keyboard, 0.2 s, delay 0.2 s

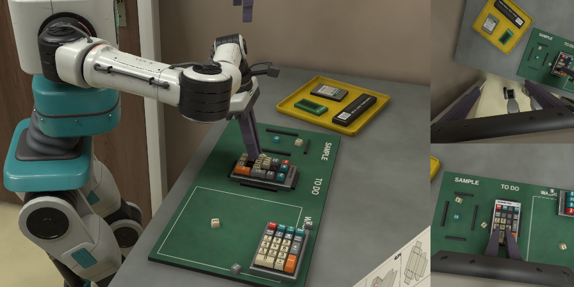R 99 708 1098, 24 97 -8, -31 0 -95, 14. L 77 480 1460, 0 100 0, 15 0 -99, 128. Base. Camera 1580, 0 53 85, 100 -1 0

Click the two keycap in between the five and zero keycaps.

R> f6 x6
